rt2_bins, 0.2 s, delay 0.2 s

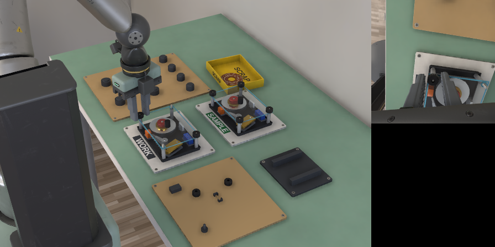R 269 -309 859, 0 0 -100, 23 -97 0, 25. Base. Camera -770 94 1657, 71 -36 -60, -46 -89 -2

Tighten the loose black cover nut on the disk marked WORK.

0 128 128 128 127 128 215 198 128 128 128
